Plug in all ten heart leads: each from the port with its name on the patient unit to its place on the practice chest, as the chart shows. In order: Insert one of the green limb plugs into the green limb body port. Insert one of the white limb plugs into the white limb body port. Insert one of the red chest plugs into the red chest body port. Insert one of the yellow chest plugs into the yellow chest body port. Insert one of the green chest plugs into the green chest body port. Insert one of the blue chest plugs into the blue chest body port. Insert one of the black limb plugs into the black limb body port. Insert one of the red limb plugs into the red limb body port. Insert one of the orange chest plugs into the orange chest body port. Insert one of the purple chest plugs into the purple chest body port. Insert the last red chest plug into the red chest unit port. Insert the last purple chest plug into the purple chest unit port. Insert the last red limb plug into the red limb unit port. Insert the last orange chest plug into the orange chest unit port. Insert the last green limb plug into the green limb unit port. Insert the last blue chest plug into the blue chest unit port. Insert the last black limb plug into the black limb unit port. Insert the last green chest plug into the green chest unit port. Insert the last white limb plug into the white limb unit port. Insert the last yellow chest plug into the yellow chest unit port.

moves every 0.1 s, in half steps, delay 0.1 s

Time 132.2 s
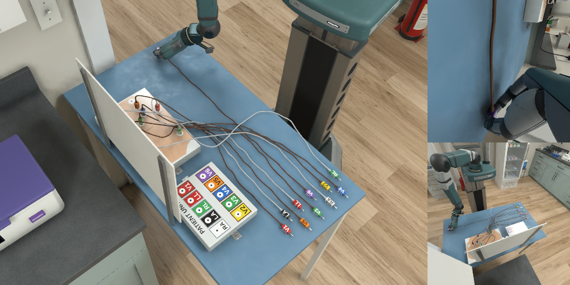C556 R459794552447561558429506429003t515533624i516560626m506544574e506668543

Rt501508497i502491496
Ri501493498m500500497
Rt501507498m500500497
Rm500500497
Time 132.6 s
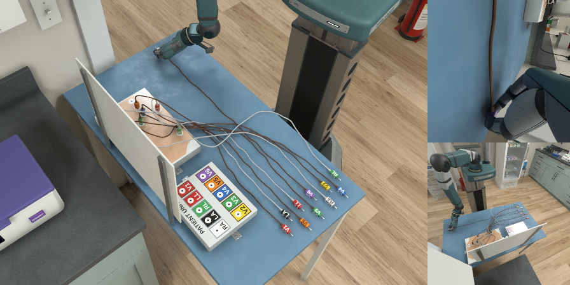C556 R459794552447562558429506429002t515534624i516558625m506544571e506668543

Rm500500497
hold
R500498500m500500497
R502478497496502500500
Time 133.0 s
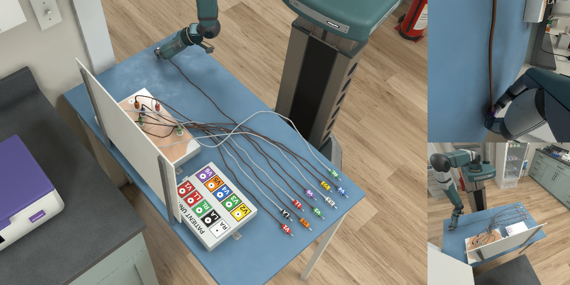C556 R459793552447562558429506429002t515534624i516558625m506544567e507668543

R504452493490504501500
R500424484481510500500m500500497
R497410470470514499500
R488418449454520499500t501509497i501491497
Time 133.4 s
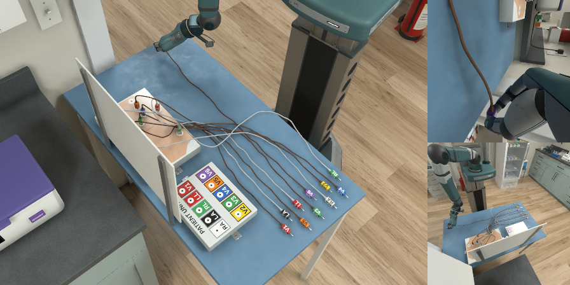C556 R459779547451570552425497434002t515534624i516558625m507544564e510652541

R479436429444526497500t501511497i502490497m500501498
R475452420439526494500t501513496i502488496m500501499
R475460416439528494500t501515495i502486495
R479468413437528493500t502516495i503484494
